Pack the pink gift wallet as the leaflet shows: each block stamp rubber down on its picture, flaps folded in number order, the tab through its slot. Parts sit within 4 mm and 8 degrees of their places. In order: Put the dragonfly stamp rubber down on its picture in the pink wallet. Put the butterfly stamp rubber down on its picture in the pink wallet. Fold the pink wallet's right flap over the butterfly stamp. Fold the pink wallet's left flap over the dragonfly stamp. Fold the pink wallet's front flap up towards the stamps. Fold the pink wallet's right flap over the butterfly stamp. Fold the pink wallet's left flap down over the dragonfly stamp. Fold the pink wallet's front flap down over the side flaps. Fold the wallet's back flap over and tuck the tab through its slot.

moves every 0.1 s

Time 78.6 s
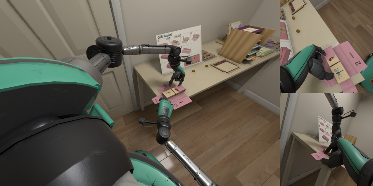C549 R519622333496570572540435565007t515531624i516562625m506544575r491540566l478539560e562597214 L551612364474590466414462467049t515497624i515409626m506456574r490460566l478461560e467540342 E545545

R488513499 Li501500499
R492514501
R495513503
R499508509 Li500499500
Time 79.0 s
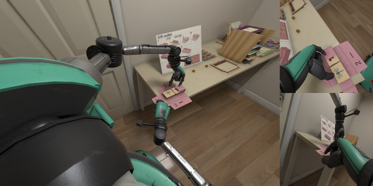C549 R516627334496569572539435565006t515531624i516562625m506544575r491540566l478539560e559598215 L551612364474590466414462467049t515497624i516410625m506456574r490460566l478461560e467540342 E545545

R503503514
R506500517
R506500515
R505500509 Li499500501
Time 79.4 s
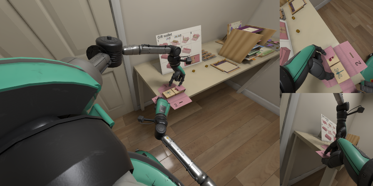C549 R518628339496569572539435565006t515531624i516562625m506544575r491540566l478539560e557596219 L551612364474590466414462467049t515497624i516409625m506456574r490460566l478461560e467540342 E545545

hold
Li499501501
hold
Li500501500
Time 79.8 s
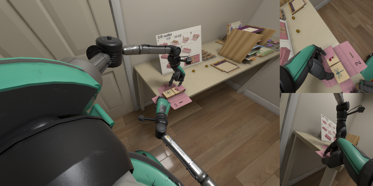C549 R518628340496569572539435565006t515531624i516562625m506544575r491540566l478539560e557596219 L551612364474590466414462467049t515497624i515410626m506456574r490460566l478461560e467540342 E545545

hold
R499500500
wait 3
R500496500 L499501499
R500492500 L498501499
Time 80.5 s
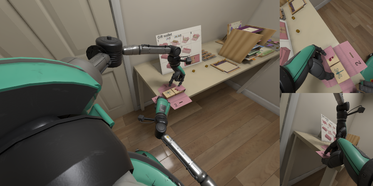C549 R518627340496569572539435565007t515531624i516562625m506544575r491540566l478539560e557596219 L551612364474590466414462467049t515497624i515410626m506456574r490460566l478461560e467540342 E545545

R501488500e506497502 Li500500499
R502487500500501501500 Li501500499
R503485500501502503500
R504483501502503504500
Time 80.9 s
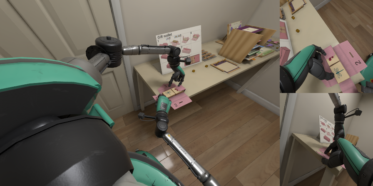C549 R519621340495569573542435564007t515531625i516562625m506544575r491540566l478539560e558596220 L550612364474590466414462467049t515497624i515410625m506456574r490460566l478461560e466540342 E545545

R506482501502504505500 Li500499500
R508483502503505506500
R510484503503506508500
R512486504503507508500
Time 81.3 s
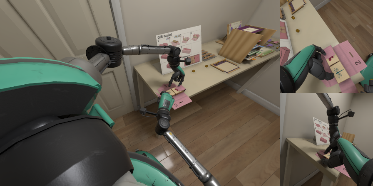C549 R523615342495565575552437558007t515531625i516562625m506544575r491540566l478539560e558596219 L550612364474590466414462467049t515497624i515409625m506456574r490460566l478461560e466540342 E545545

R515486505503507508500
R516488505504506507500 Li500500501
R518490506504506507500e502498502
R519493506503506507500e502498503
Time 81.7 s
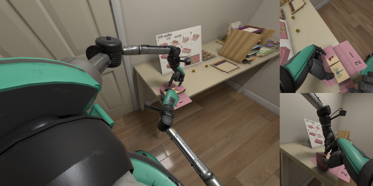C549 R529610344495561579563441550007t515531625i516562625m506544575r491540566l478539560e557596219 L550612364474590466414462467049t515497624i515409626m506456574r490460566l478461560e467540342 E545545

R519496507503506507500e500499503
R517499506503506507500e497501502 Li499500500
R516501505504507507500e496501502
R515503505503506507500
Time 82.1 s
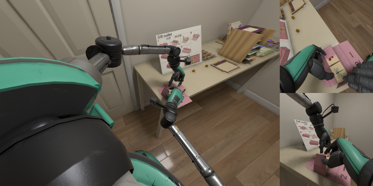C549 R536610346496557582573445541007t515531625i516562625m506544575r491540566l478539560e557596220 L550612364474590466414462467049t515497624i515409626m506456574r490460566l478461560e466540342 E545545

R513505504503505506500
R511507503502504505500 L499500500t500502500i500498499
R507508502502503503500 L498500499502499496500
R504508502501502502500 L496500497504498492500t500504500i500496499
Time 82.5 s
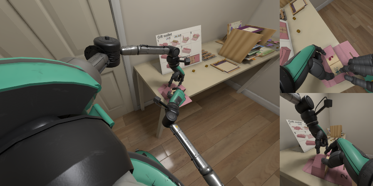C549 R540612348497554584578449536007t516531625i516562625m506544575r491540566l478539560e555596221 L550612364475591467413464466050t515498624i514408625m506456574r490460566l478461560e465540342 E545545

R502508501t499501500 L494501496504498491500t500504500i500495500e478496502
R502508501 L494503496503499493500t501503500i501498500e480497500
R501508500 L495501497503499494500t500504500i501495500
R501507500 L496502497503499494500i501497500
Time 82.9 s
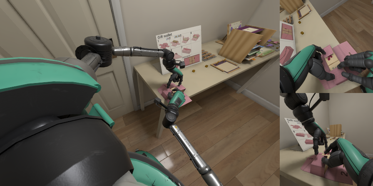C549 R541616348497554584579449535005t516533624i516562625m506544575r491540566l478539560e555596221 L548613363487595472410477462057t515502624i515402625m506456574r490460566l478461560e457539342 E545545

L496502497503499494500t500505500i500494500
R500501500t498498500 L496502497503499494500t500502500i500497500
L496502498503499494500t500503500i500496499
L496503498503499494500t500502500i500499500
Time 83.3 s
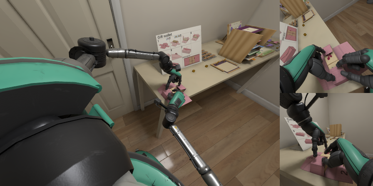C549 R541616348497554584579449535005t515532624i516562625m506544575r491540566l478539560e555596221 L547613362495597476409485460063t515505624i515398625m506456574r490460566l478461560e450539342 E545545

Rt499498500 L497503498503499495500i500501500
L498503498503499495500
L498504498503499494500i500503501
R500499500 L498505498503499494500
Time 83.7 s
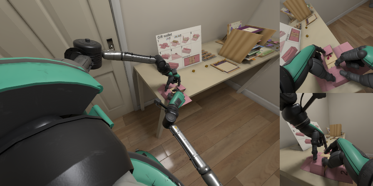C549 R541616348497554584579449535006t515531624i516562625m506544575r491540566l478539560e555596221 L546615362504598481409495458065t515507624i515399625m506456574r490460566l478461560e446540341 E545545

R500496499500499498500 L499504498503499495500
R500492498499498497500 L500503499502500496500
R500492497499498495500t500499500 L500501499
R501493495499497493500t501500500
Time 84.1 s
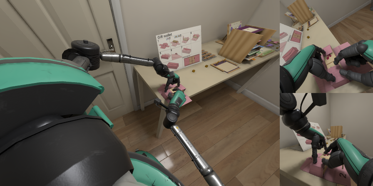C549 R541614347498555583575446538007t514530624i516562625m506544575r491540566l478539560e556596220 L546616362508598483409500458064t515507624i515400625m506456574r490460566l478461560e443541341 E545545

R502496490499495491500t501501500
R504498484499494488500 Lt501500500
R504500479498493486500
R505501476498492485500
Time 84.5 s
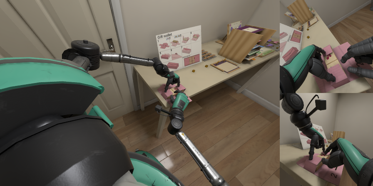C549 R543613340501558582561435545006t515531624i516562625m506544575r491540566l478539560e562596214 L546616362508598483409500458064t515507624i515400625m506456574r490460566l478461560e443541341 E545545

R506501475498491484500e528495478
R506502476498491484500e528492480
R506503479498492484500
R505505482498492484500
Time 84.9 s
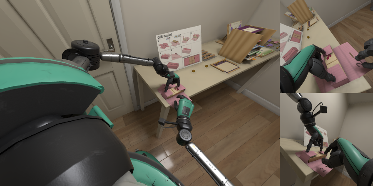C549 R545615331504560580540425554006t515532624i516562625m506544575r491540566l478539560e572594206 L546616362508598483409500458064t515507624i515400625m506456574r490460566l478461560e443541341 E545545

R505507484498492484500
R504510485498491484500
R505513487498492485500
R503515489498493486500
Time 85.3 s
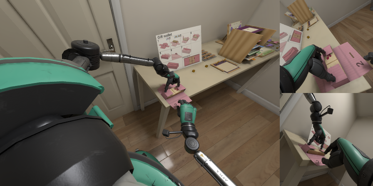C549 R547619325508561579516421559006t515532624i516562625m506544575r491540566l478539560e579591200 L546616362508598483409500458064t515507624i515400625m506456574r490460566l478461560e443541341 E545545

R502515493498494488500
R500515497498495491500
R499515500499496493500 Li500499500
R498514501499497495500
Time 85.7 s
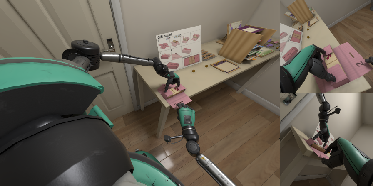C549 R547625324511561578502421561006t515532624i516562625m506544575r491540566l478539560e580590200 L546616362508598483409500458065t515507624i515399625m506456574r490460566l478461560e443541341 E545545

R497510504500498497500
R497506506
R496503509500500499500
R496501510e497500512
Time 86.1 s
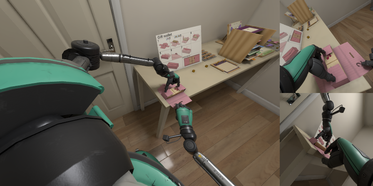C549 R546628326511561578500421562006t515532624i516562625m506544575r491540566l478539560e579591202 L546616362508598483409500458065t515507624i515399625m506456574r490460566l478461560e443541341 E545545

R496499508
hold
hold
hold
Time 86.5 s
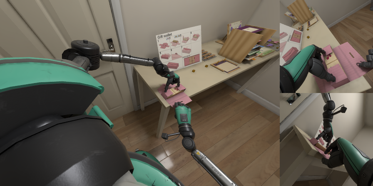C549 R545628328511561578500421562006t515532624i516562625m506544575r491540566l478539560e578590204 L546616362508598483409500458065t515507624i515399625m506456574r490460566l478461560e443541341 E545545

L499500499
L498501499t502499501
L497501498
L497500498
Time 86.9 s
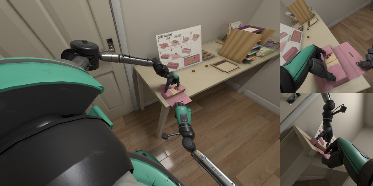C549 R545628328511561578500421562006t515532624i516562625m506544575r491540566l478539560e578590204 L546616361508598483409500458063t516506625i515399625m506456574r490460566l478461560e443541340 E545545

L498500499
Lt500501500
Lt499498501i500502501
Lt499494501i500507501m500500498r500500498l500500498
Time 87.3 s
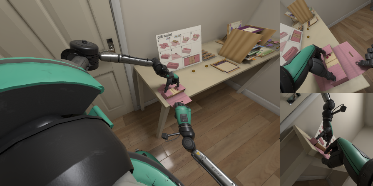C549 R545628328511561578500421562006t515532624i516562625m506544575r491540566l478539560e578590204 L545616361508598483409500458063t516506625i515400625m506456574r490460566l478461560e442541340 E545545

Lt499489502i500511502m500500497r500500497l501500497
Lt500489502i500511502m500500497
Lt500493501i500505501m500500497r500500497l501499497
Lt500498500i500499500m500500497r500500497
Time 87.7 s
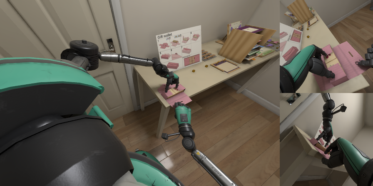C549 R545628328511561578500421562006t515532624i516562625m506544575r491540566l478539560e578590205 L545616361508598483409500458049t516498626i515411628m506456570r490460562l479460556e442541340 E545545

Lt500501499i500496499m500500497l500500498
Lt500503499i500494499m500500497r500500497l500500498
Lt500504499i500495499m500500497r500499498l500499498
Lt500505499i500495499m500500499r500499499l500499500
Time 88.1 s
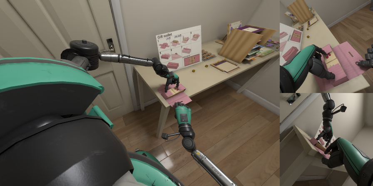C549 R545628328511561578500421562006t515532624i516562625m506544575r491540566l478539560e578590204 L545616361508598483409500458055t516500625i515405627m506456567r490459559l479459553e442541340 E545545

Lm500500502r500499501l500500501
Li500497499m500500503r500500503l500501503
Lt499503500m500500503
Lm500500502r500500502l501501502
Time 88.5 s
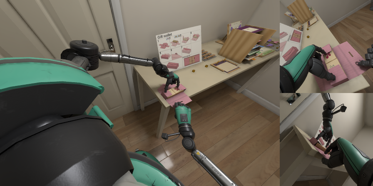C549 R545628328511561578500421562006t515532624i516562625m506544575r491540566l478539560e578590204 L545616361508598483409500458061t516505625i515402626m506456570r490459562l478460556e442541340 E545545

Li500499500m500500502r500500502
Li500499500m500500502l501500501
Ll500500501
hold
L500501500500500501500t500501500m500500501r500500501l500500501
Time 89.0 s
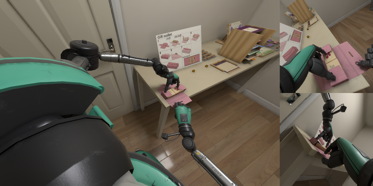C549 R545628328511561578500421562006t515532624i516562625m506544575r491540566l478539560e578590204 L545616361508598483409500458062t516505625i515401626m506456572r490459564l479461557e442541340 E545545

L500503500499500502500i500499500
L501503500498500503500
L501503500498501504500
Lt500496501i500504501
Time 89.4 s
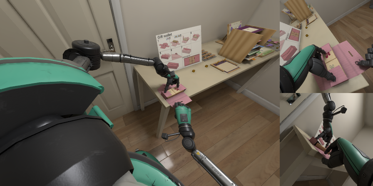C549 R545628328511561578500421562006t515532624i516562625m506544575r491540566l478539560e578590204 L545617361504598480409495458064t516507625i515400625m506456572r490459564l479461558e445541341 E545545

Lt499491502i500509502m500500498r500500498l500500498
L499502500t499487502i500513502m500500497r500500497
Lm500500497l501499497
Lt500495500i500507501m500500497r500500497
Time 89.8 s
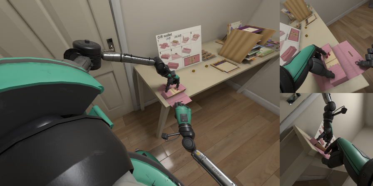C549 R545628328511561578500421562006t515532624i516562625m506544575r491540566l478539560e578590205 L546617361504598481409495459050t515497627i515408627m506456570r490459562l479460556e445541341 E545545

Lt500501499i500501500m500500497r500500497l501499498
Lt500504500i500497500m500500497l500500498
Lt500505499i500496499m500500497r500499498l500500498
Lt500505499i500495499m500500499r499499499
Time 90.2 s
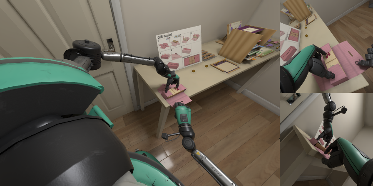C549 R545628328511561578500421562006t515532624i516562625m506544575r491540566l478539560e578590205 L546617361503598481409495459052t515499626i515407627m506456567r490459559l479460554e445541341 E545545

Lt500504499i500497499m500500502r499499501l500500501
Lt500502500i500497499l500500502
Lt500501500i500496499r500500502
Lt499501500i500495499m500500502r500501502l500501502
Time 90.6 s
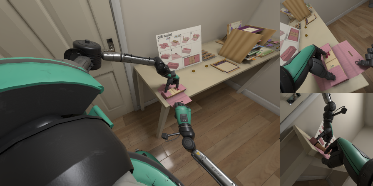C549 R545628328511561578500421562006t515532624i516562625m506544575r491540566l478539560e578590205 L546617361503598480409494459057t516504625i515407627m506456568r490458560l478460555e445541341 E545545

Lt499499500i500496499
L500503500t499496501i500500499m501500500r501500500l501500500
L502504501i500501500m500500498r500499498l501499498
L503504502t500497500i500501500m500500497
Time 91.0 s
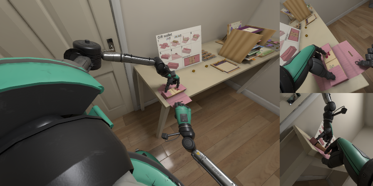C549 R545628328511561578500421562006t515532624i516562625m506544575r491540566l478539560e578590205 L546617361503598481409495459057t515503626i515406626m507456569r490459561l479460556e445541341 E545545

L503504502t499500500i500498500m500500498
L502504501t500503499i500495499m500500501
Li500493499r500500501l500501501
Lt500503499m500500503r500501502l500501502
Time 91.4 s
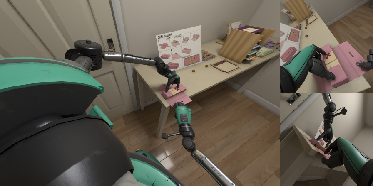C549 R545628328511561578500421562006t515532624i516562625m506544575r491540566l478539560e578590205 L547617362504598481409496459056t515503625i515406627m506456568r490458560l479460554e446541341 E545545

L500503500i500495499r500501503
Lt500502500i500497499m500500502l500500502
Lm500500502r500500502
hold
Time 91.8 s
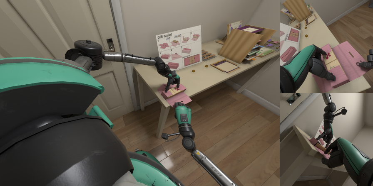C549 R545628328511561578500421562006t515532624i516562625m506544575r491540566l478539560e578590205 L547617362503598481409495459060t515505625i515404627m506456570r490459562l478460556e446541341 E545545

L500502500t500495501i500501500
Lt500490502i500506501m500500497r500500497l501500498
R500498502500498500500 Lt500488502i500508501l501499498
R499496503500496500500 L499503499l501499498
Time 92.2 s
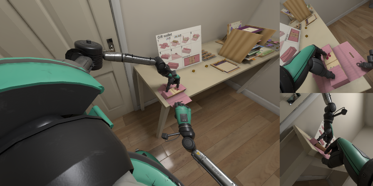C549 R545628328511561578499421562006t515531624i516562625m506544575r491540566l478539560e578590205 L547617362504598481409495459050t516498627i515410628m506456569r490459561l479460555e446541341 E545545

R499492504 L499504499i500503500m500500497r500500497l500499498
R499488503 Lt500499500m500500497l500500498
R499487502 Li500499500m500500497r500499497l500500498
R500490501 Lt500501500i500498500m500500497l500499498
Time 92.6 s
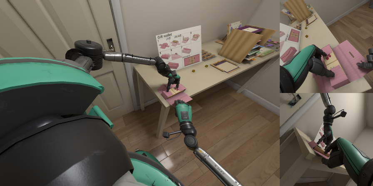C549 R544624329508561579497421562006t515531624i516562625m506544575r491540566l478539560e580589205 L547617362504598481409496459045t516495627i515413628m506456566r490459559l479459553e446541341 E545545

R500491502 Lt500502499i500497499m500499498r500499498
R499490502 Lm500499498r499499499
R498486504500500501500 Lt500502499l500500499
R497482507500500502500 Lt500503500i500496499r500499499
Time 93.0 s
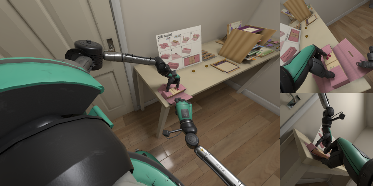C549 R544619330508561579498421562007t515530625i516562625m506544575r491540566l478539560e581588205 L547617362504598481409496459047t516496626i515412628m506455563r490458557l478458551e446541341 E545545

R496480510500501504500t500502500 L498504499t500505500i500494499m500500501r500499500l501500500
R495480512501503506500e498498512 Lt500506499i500492498m500500503r500500502l501501502
R495483513501505508500 Li500492498m500501504r500501503l501501503
R495486514501506511500t500503499 Lt500498500i500498500
